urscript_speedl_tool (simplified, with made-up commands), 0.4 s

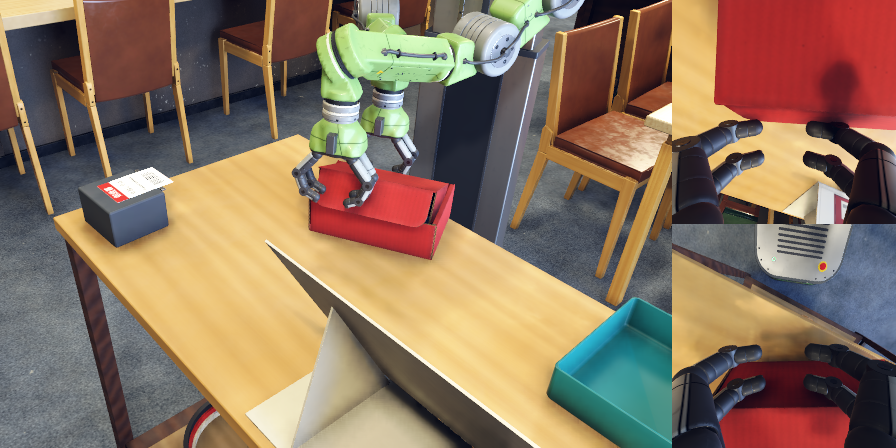R 112 627 1122, -3 100 -8, 94 0 -35, 41, tips 19 -29 131, 18 28 131, -18 28 131, -18 -28 131. L 18 570 920, -3 99 -12, 95 -1 -30, 42, tips 18 29 130, 18 -29 131, -18 -28 130, -18 29 131. Base. Camera 672, 2 56 83, 100 -4 0

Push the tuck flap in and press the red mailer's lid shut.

right: speedl(in_tool([-0.002, 0.002, 0.004, 0.00, 0.00, 0.00]), a=5)
right: rq_move(172)
right: set_thumb([0.000, 0.000, 0.000])
right: set_index([0.000, 0.000, 0.000])
right: set_middle([0.000, 0.000, 0.000])
right: set_ring([0.000, 0.000, 0.000])
left: speedl(in_tool([0.000, 0.000, 0.000, 0.00, 0.00, 0.00]), a=5)
left: rq_move(171)
left: set_thumb([0.000, 0.000, 0.000])
left: set_index([0.000, 0.000, 0.000])
left: set_middle([0.000, 0.000, 0.000])
left: set_ring([0.000, 0.000, 0.000])
set_base([0.000, 0.000, 0.000])
